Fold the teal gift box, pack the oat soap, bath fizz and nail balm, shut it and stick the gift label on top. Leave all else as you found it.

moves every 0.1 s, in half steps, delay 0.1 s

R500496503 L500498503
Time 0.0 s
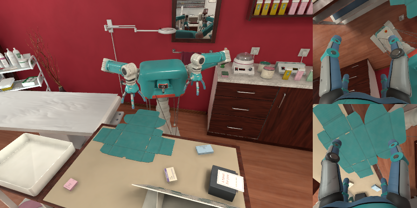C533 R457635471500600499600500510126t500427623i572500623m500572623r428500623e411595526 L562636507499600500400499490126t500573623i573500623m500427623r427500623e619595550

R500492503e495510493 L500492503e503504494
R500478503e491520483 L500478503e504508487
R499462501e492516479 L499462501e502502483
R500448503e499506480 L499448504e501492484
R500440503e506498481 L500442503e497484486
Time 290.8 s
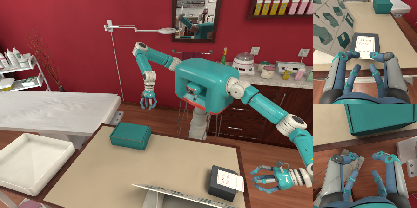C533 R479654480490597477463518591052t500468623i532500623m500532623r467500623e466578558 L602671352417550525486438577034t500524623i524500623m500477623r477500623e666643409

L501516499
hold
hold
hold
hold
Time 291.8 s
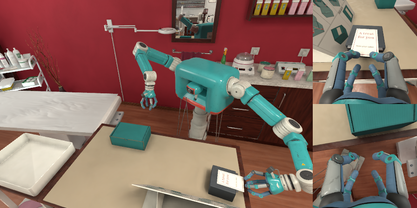C533 R480654481490597477463518591052t500468623i532500623m500532623r467500623e466578558 L596678354417550524486439578034t500524623i524500623m500477623r477500623e664647410

L473498508
L485498505
hold
R501496501
hold
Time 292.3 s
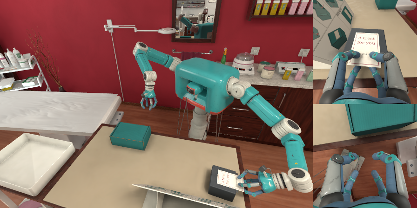C533 R480654481490597477463518591052t500468623i532500623m500532623r467500623e466578558 L592679355417550524485439578034t500524623i524500623m500477623r477500623e664648410

Lt500496500i497500500m500504500r503500500
Lt500495500i496500500r504500500
Lt500495500i496500500m500505500
Lt500495500i496500500m500505500r504500500
Lt500495500i496500500m500505500r504500500
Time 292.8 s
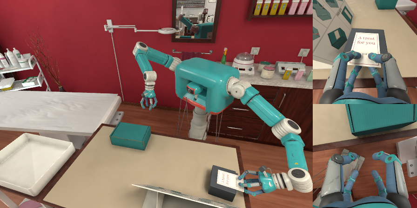C533 R480654481490597477463518591052t500468623i532500623m500532623r467500623e466578558 L592679355417550524486439578023t500518623i520500623m500481623r481500623e664648410

Lt500495500i496500500m500505500r504500500
Lt500495500i495500500m500505500r504500500
Lt500495500i495500500m500505500r504500500
Lt500495500i495500500m500505500r504500500
Lt500495500i495500500m500505500r504500500
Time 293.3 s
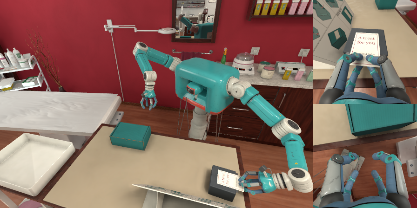C533 R480654481490597477463518591052t500468623i532500623m500532623r467500623e466578558 L592679355417550524486439578009t500510623i513500623m500488623r486500623e664648410

Lt500500499i495500500m500506500r505500500
Lt500501499i495500500m500504499r505500500
Li499500500m500501499r505500500
Lt500496499i495500497m500507496r505500497
Lt500491496i487500493m500515492r511500493
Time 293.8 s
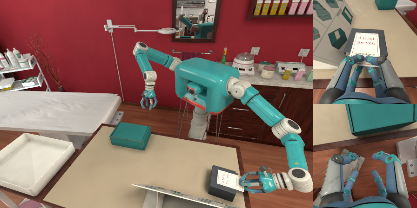C533 R480654481490597477463518591052t500468623i532500623m500532623r467500623e466578558 L592678355417550524486439578007t500510623i511500624m500490624r490500624e664648410

Lt500487493i480500488m500521487r517500488
Lt500487492i479500487m500522486r518500488
Lm500520487
L501504501501500499500t500488493
hold
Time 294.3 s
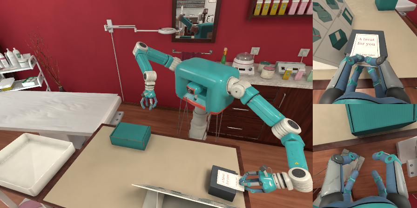C533 R480654481490597477463518591052t500468623i532500623m500532623r467500623e466578558 L592678355416549524486439578001t500507622i510500623m500493623r492500622e664648410

hold
L508496500
L515486498
L524468495500500500500
L532446492502500507500
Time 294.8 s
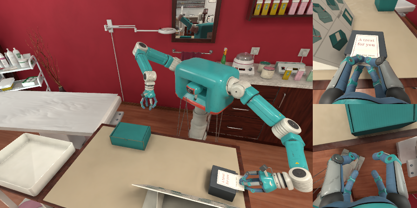C533 R479654481491597477463518591052t500468623i532500623m500532623r467500623e466578558 L593676355416549524486439578000t500506622i507500622m500494622r493500622e665646410

L527428495505500515500t500492495i486500491m500516490r513500492
L514418497507498522500t500494496i489500493m500513492r510500494
L478426504505494521500
L435444514502490513500
L406460519500486506500
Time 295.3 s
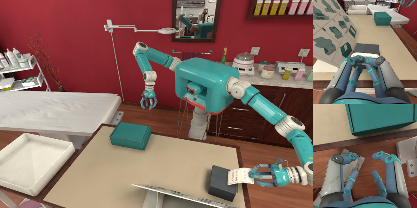C533 R480654481490597477463518591052t500468623i532500623m500532623r467500623e466578558 L591657355409535522493434575000t500506622i507500622m500494622r493500622e667644410

L395470523500484503500
L393476527501482501500t500492496i487500492m500515491r512500493
L394478533501480501500t500491494i485500490m500517489r514500491
L395484540499478501500t500489494i483500489m500518488r516500490
L397488547499476501500
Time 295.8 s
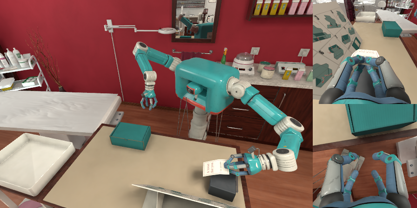C533 R480654481490597477463518591052t500468623i532500623m500532623r467500623e466578558 L562651362406534507481434572000t500506621i507500622m500494622r493500621e664643408

L400492552499472501500t500490494
L406492555499472501500r515500490
L425494548499478501500
L449494535500484503500
L459496530500486503500
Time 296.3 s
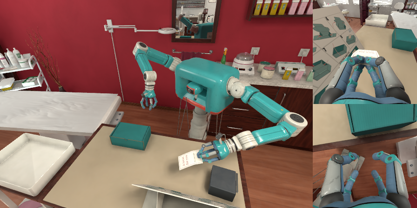C533 R480654481490597477463518591052t500468623i532500623m500532623r467500623e466578558 L540650374407533486467434567000t500506622i507500622m500494622r493500621e659629402

L459496530500488500500t500494496i489500493m500513492r510500494
L467496521500488500500
L483496506
hold
hold
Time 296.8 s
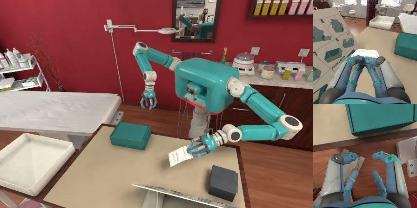C533 R480654481490597477463518591052t500468623i532500623m500532623r467500623e466578558 L533649378408533480462433564000t500506622i507500622m500494622r493500621e654636401

hold
B499500498
B495500490
B489500477
R503496506 L503494506 B482500465
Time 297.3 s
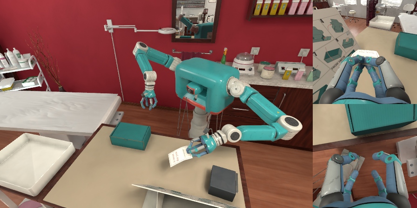C533 R480654485490597478466517592052t500468623i532500623m500532623r467500623e469578563 L530650381407533483464433565000t500506622i507500622m500494622r493500621e652635400

L502494504 B476499455
L500496503 B471498444
R500498503 B468497432
B465497420
L499496501 B462496410
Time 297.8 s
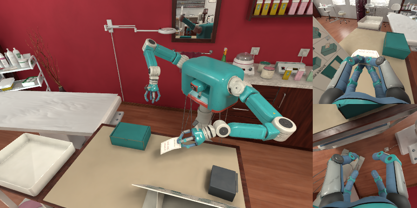C533 R486654509486597479480518596052t500468623i532500623m500532623r467500623e490579591 L520649398406533497474433570000t500506622i507500622m500494622r493500621e641636398

R503496503 L500496503 B462495404
B461494398
L499498501 B463493399
B465491403
B467490408
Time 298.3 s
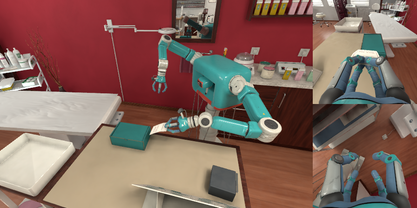C533 R503654547481597484507518598052t500468623i532500623m500532623r467500623e525578623 L505649432408533523494433574000t500506622i507500622m500494622r493500621e622636398

B471488418
B476486428
B482484440
L500498497 B488483451
R499498499 B495482467
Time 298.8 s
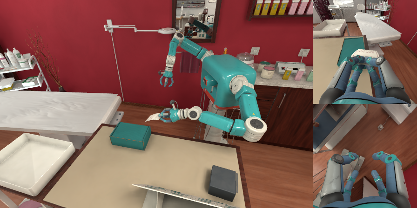C533 R514654565479597487522518596052t500468623i532500623m500532623r467500623e548578638 L498649450413533536506433574000t500506622i507500622m500494622r493500621e608636400

L501498499 B502481482
R497500497 L500500497 B511480498
L500500497t500494497i488500492m499513492r510500494 B520480511
R497500497 B529480514
L501498499 B536481513
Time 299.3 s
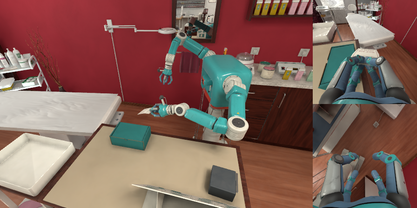C533 R508654574478597489530518594052t500468623i532500623m500532623r467500623e545579643 L482649462416533544512433574000t500506622i507500622m500494622r493500621e586636401

B543481511
B550481509
B555482507
B560482506
B564483506
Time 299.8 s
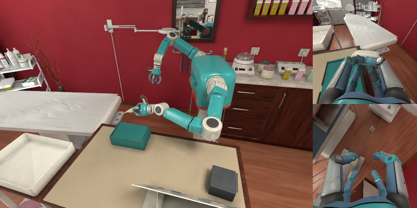C533 R477654580477597490535518592052t500468623i532500623m500532623r467500623e520579646 L446649469419533548516433573000t500506622i507500622m500494622r493500621e550636403

B566483506
B568484505
B568484505
R503496500 L503496500501500501500 B566484505
B562485506
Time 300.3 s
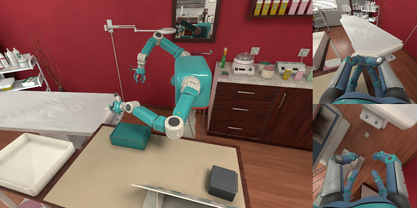C533 R445654587477597491540518590052t500468623i532500623m500532623r467500623e489578652 L408649478421533552520433572000t500506622i507500622m500494622r493500621e504636407

B560485508
B556485509
B549485509
B543486511
R504496498 B535486514
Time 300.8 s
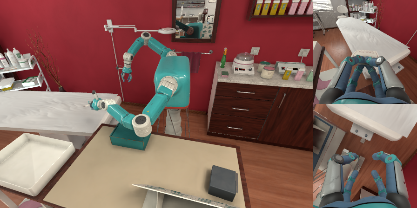C533 R416654596477597492545518588052t500468623i532500623m500532623r467500623e464578658 L374649489424532556524433570000t500506622i507500622m500494622r493500621e468636413

B526486516
B518486518
B510486520
hold
hold
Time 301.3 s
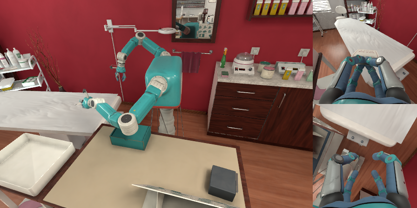C533 R405654597477597492544518588052t500468623i532500623m500532623r467500623e453578659 L363649490424532556523433571000t500506622i507500622m500494622r493500621e461636413

hold
hold
hold
hold
hold
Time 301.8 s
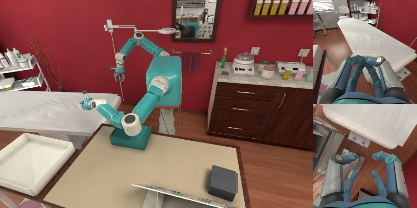C533 R404654596477597492543518589052t500468623i532500623m500532623r467500623e453579658 L364649487423532555522433571000t500506622i507500622m500494622r493500621e462636413

hold
hold
B500500500
Lm499513492 B500500504
Lm499513492 B498500511
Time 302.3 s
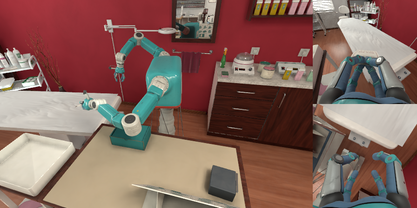C533 R404654595477597492542518589052t500468623i532500623m500532623r467500623e452578658 L364649487423532555522433571000t500506622i507500622m500494622r493500621e462636413

Lm499513492 B497500520
Lm499513492 B496501527
R501498499 Lm499513492 B496502536
L500498497m499513492 B496503544
R499498499 Lm499513492 B495504551
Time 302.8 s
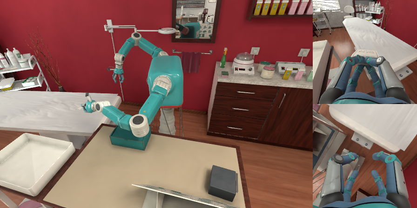C533 R402654586478597490534518592052t500468623i532500623m500532623r467500623e442579652 L373649474418532547515433573000t500506622i507500622m500494622r493500621e480636409

L503498497m499513492 B495505558
R501496499 Lm499513492 B494507565
Lm499513492 B494509572
Lm499513492 B494510579
Lm499513492 B493512585
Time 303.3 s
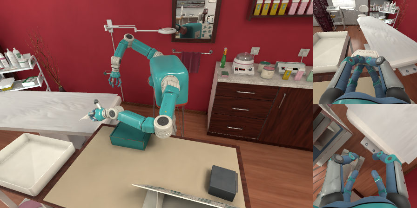C533 R400654563480597485513518598052t500468623i532500623m500532623r467500623e425579635 L396649448410532528499433574000t500506622i507500622m500494622r493500621e516635408

L503496500m499513492 B493515588
R501498499 Lm499513492 B494517595
L501498499m499513492 B495519599
Lm499513492 B496521595
Lm499513492 B495524591
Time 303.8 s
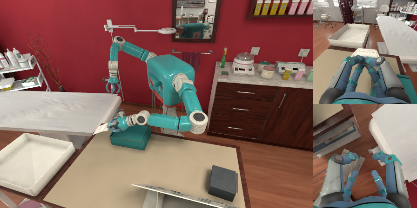C533 R406654529486597480481518597052t500468623i532500623m500532623r467500623e407579608 L439649418405532498476433570000t500506622i507500622m500494622r493500621e562635418

Lm499513492 B495526588
Lm499513492 B495529585
L501498499m499513492 B495531582
Lm499513492 B495534573
Lm498513492 B495536568
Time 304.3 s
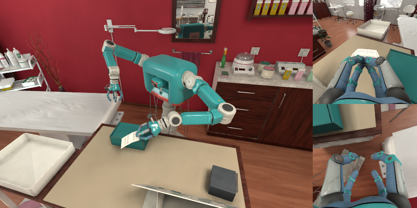C533 R417654504492597477457517589052t500468623i532500623m500532623r467500623e397579577 L476649405409532474459433562000t500506622i507500622m500494622r493500621e599635438

Lm498513492 B496538561
R500498500 L499500499m498513492 B496541548
R499498501 Lm498513492 B496543539
Lm498513492 B496545531
L500496500m498513492 B496546525
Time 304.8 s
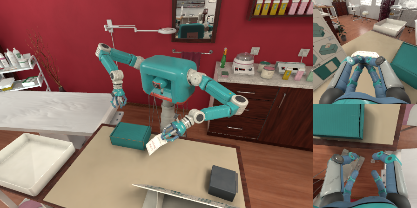C533 R429654485497597476440518578052t500468623i532500623m500532623r467500623e395579556 L508649401416532455447433552000t500506622i507500622m500494622r493500621e618635456

Lm498513492 B496547518
L500496503m498513492 B496548510
Lm498513492
R502496504 L500496503m498513492
Lm498513492
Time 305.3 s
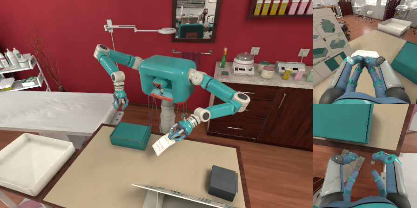C533 R431654482498597476437518576052t500468623i532500623m500532623r467500623e394578552 L513649401418532453445433550000t500506622i507500622m500494622r493500621e621635459

Lm498513492
R499498501 Lm498513492
Lm498513492
Lm498513492
Lm498513492
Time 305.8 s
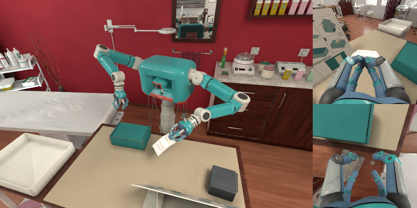C533 R431654482498597476437518576052t500468623i532500623m500532623r467500623e394579552 L513649400418532453445433550000t500506622i507500622m500494622r493500621e621635459

Lm498513492
Lm498513492
R501498487 L481494515504496496500m498513492 B500500500
R500502459497500500500 L443486538509490487500m498513492
R496506439 L414482552512486481500t499493496i487501492m498514492
R503508432497498500500 L419480558512482481500m498513492
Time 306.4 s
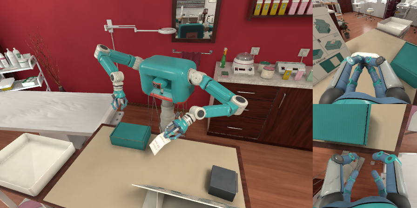C533 R430656473498597475437518576052t500468623i532500623m500532623r467500623e396581546 L501648406424542451437435542000t500506622i507500622m500494623r493500621e610642453

R507500436496498502500 L423480565509478484500m498513492
R500504438496500502500 L415488568509476487500m498513492
R495508435496500502500 L414500570505472491500m498513492
R497506435 L422510575497464497500m498513492
R501502446497500500500 L438514576492464503500m498513492e372512494
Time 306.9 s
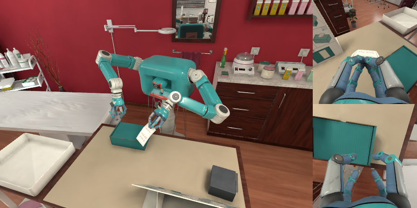C533 R431657457497596472436520575052t500468623i532500623m500532623r467500623e403588535 L482647423441552438423440523000t500506622i507500622m500494623r493500621e576648444

R501500457494500500500 L449514567490470505500i487501492m498514492e403454484
R499502463 L457514555490472505500m498513492e417406475
R497502462 L462516550490472505500i487501492m498514492e406402487
R498502452497500500500 L454524564489466506500t499491495i485501490m498515490r512501493e370428514
R501502443 L444526576488460508500t499490494i483501489m498517489r514501491e343450543
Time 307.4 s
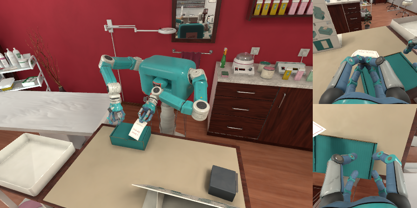C533 R430658445497595470436521574052t500468623i532500623m500532623r467500623e409594527 L470651439459543419422438507000t500506622i507500622m500494623r493500621e547630442

R499504448496500502500 L444524576488464508500t499490494i482501488m498518488r515501491e343418561
R500502456496500502500 L456520563490470505500t499490494m498518488e366392572
R500500462 L464514551492472506500t499490494i483501488m498518488e383410585
R502500474497500500500 L476508535495480506500t499490494i483501488m498518488e428450564
L491502516499490501500t499490494m498518488
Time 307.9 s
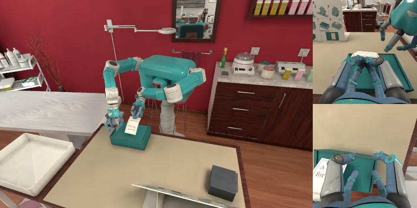C533 R430660433497595468436522574052t500468623i532500623m500532623r467500623e418601520 L458657455483531406426433491000t500506622i507500621m500494622r493500621e514611461

Lt499492495i486501491m498515491r511501493
Lt499494497i488501493m498513493r509501495
Lm498513493
R511500500 L501510496m498513492e500498500
R527504498 L505528488t499493496i488501492m498513492e496496504
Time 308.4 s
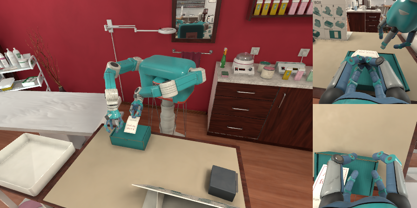C533 R430660432497595467436523573052t500468623i532500623m500532623r467500623e419601520 L457658456486531406427433489000t500506622i507500622m500494623r493500622e513610462

R537506496 L505532491t499493496i488501492m498513492e493498507
R537506496 L503528497t499493496i488501492m498513492e493502507
R537508496 L503524503503500500500t499493496m498513492e492506506
R538510497 L502522507506498500500t499493496m498513492e495502506
R538512497 L503522508510500498500t499493496i488501493m498513492e497500503
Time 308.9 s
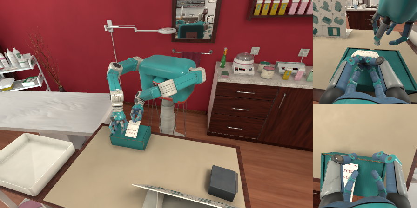C533 R439663430497595468436523573052t500468623i532500623m500532623r467500623e424603517 L458666454486532406426433488000t500506622i507500622m500494623r493500622e511611464

R537502496 L503518511513500498500t499493496i488501493m498513492e496498504
R537510499 L505524513515500498500t499493496i488501493m498513492e497498503
R537508496500502500500 L502522507518500498500t499493496m498513492e499488501
R532516497 L502514504513500498500t499493496m498513492e499488501
R531528502 Lt499493496m498513492e500496500
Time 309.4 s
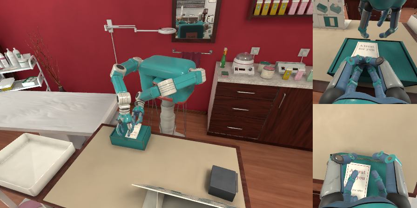C533 R449666429497595468437523574052t500468623i532500623m500532623r467500623e431604515 L458673456487544411425437479000t500506622i507500622m500494623r493500622e511608465

R521530503 Lt499493496m498513492
R510526504 Lt499493496m498513492
R503520503 Lt499493496m498513492
R503518503 Lt499493496m498513492
R501514501 Lt499493496m498513492
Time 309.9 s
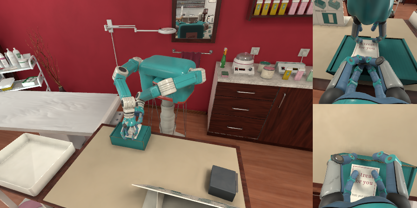C533 R452673429497595468437523574051t500468623i532500623m500532623r468500623e432608514 L458673457487545412425437479000t500506622i507500622m500494623r493500622e511608465

Lt499492495i486501491m498514491r511501493
R501512501m500502501 Lt499491495i484501490m498516490r513501492
Lt499491494m498517489
Lt499494497i489501494m498512493r509501495
R503510506r498500502 Lt500497498i495500497m499505497r504500498e500492503
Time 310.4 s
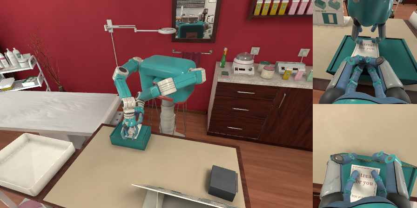C533 R453673429497595468437523574051t500468623i532500623m500531622r468500622e432608514 L458673457487545412425437479000t500506622i507500622m500494623r493500622e511608465

R505510513m500503502 Lt500501500i501500500m500499500r499500500e496486507
R505510518r497500502 L501496501t500502500i502500500m500498500r498500500
R505508524m500505502r495500502 Lt500503500i503500500m500497500r497500500e496486507
R505506524m500507502r493500502 Lt500504500i503500500m500496500r497500500
R507506522m500509503r491500503 L501496501t500506500i506500500m500491500r495500500
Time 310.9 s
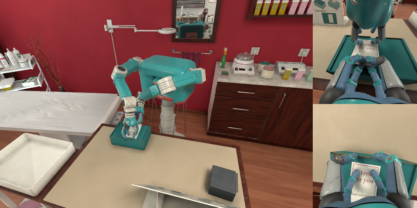C533 R453673433497594467437524574047t500468623i532500623m500528622r472500622e429605515 L458673457487545412425437479005t500510622i510500622m500492622r489500622e510605466

R505506521m500510503r490500503 Lt500505501i505500501m500490501r495500501
R507506522m500510502r489500502 Lm500490501r494500501
R505506518m500510502 L503498511t500502501m500491502r494500502
Rm500510502r489500502 L507500522m500492502r494500502
Rm500510502r489500502 L508500529m500493502r495500502e488494516
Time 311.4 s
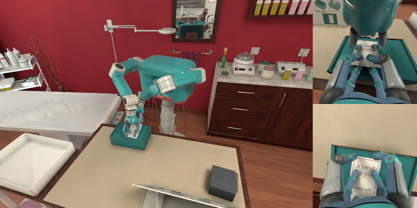C533 R454673436497594467437523574051t500468623i532500623m500532623r469500623e426602517 L459672458487545411426437479018t500515623i515500623m500484622r484500623e510605467

L508502535e487492518
L517496535m500499501e489482517
Rr492500501 L528488526m500500501r498500499e494464519
L543478512m500503500r501500499e503448514
L555470502m500504499r503500499e514440505
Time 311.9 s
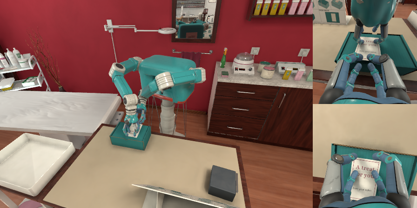C533 R455672436497595468437523574053t500468623i532500623m500533623r466500623e426602516 L464671464487545412425437479022t500516623i515500623m500481624r481500624e508597471

L569468493e523434502
Rm500507501 L583464484e536438487
Rr493500501 L588464481e548450471
L588466478e554460465
R500510503 L562476483e539472479
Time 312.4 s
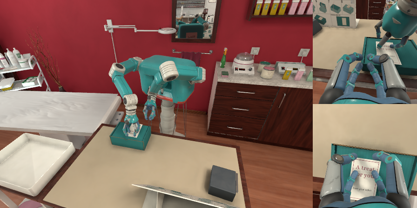C533 R455672436497595468437523574053t500468623i532500623m500533623r466500623e426602516 L484663461486545412425437479018t500516623i515500623m500484623r484500623e518583467

L528488493
Rr494500502
hold
Rm500506502
hold
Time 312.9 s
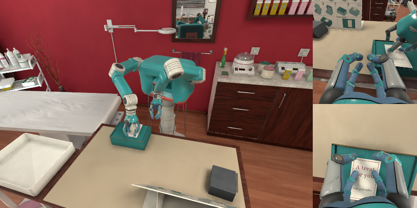C533 R455672436497595467437523574053t500468623i532500623m500534623r466500623e426602517 L490660460487545412425437479018t500516623i515500623m500484623r484500623e520581466

R500510500
R498510496 L500498500
R497510489r495500501
R495510485
R495510485m500504501r496500501
